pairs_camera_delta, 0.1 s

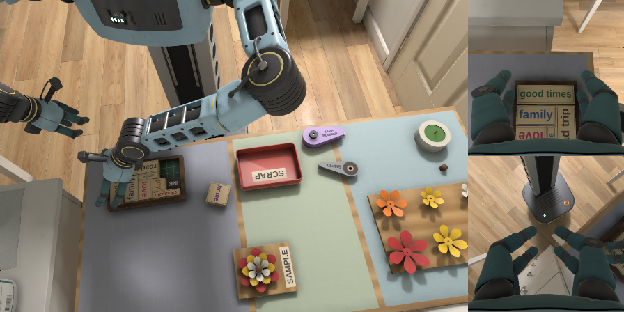R -419 -91 883, 29 9 95, 81 51 -30, 26, tips 19 -21 131, 19 21 131, -19 21 131, -19 -21 131. L -317 62 842, -53 44 73, -13 -89 44, 104, tips 19 60 131, 19 -60 131, -19 -61 132, -19 61 131. Base. Camera 825, -5 -44 -90

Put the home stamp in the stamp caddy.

R: position x=+0 y=+0 z=+0 rotation rx=+0.0 ry=-0.1 rz=+0.0 grip=+1 thumb thumb_x=+0 thumb_y=+1 thumb_z=+0 index index_x=+0 index_y=+0 index_z=+0 middle middle_x=+0 middle_y=-1 middle_z=+0 ring ring_x=+0 ring_y=+1 ring_z=+0 | L: position x=+15 y=-8 z=-19 rotation rx=+0.1 ry=+0.9 rz=+0.1 grip=-18 thumb thumb_x=+0 thumb_y=-11 thumb_z=+0 index index_x=+0 index_y=+11 index_z=+0 middle middle_x=+0 middle_y=+11 middle_z=+0 ring ring_x=+0 ring_y=-11 ring_z=+0 | base forward=+0 left=+0 turn_left=+0.0
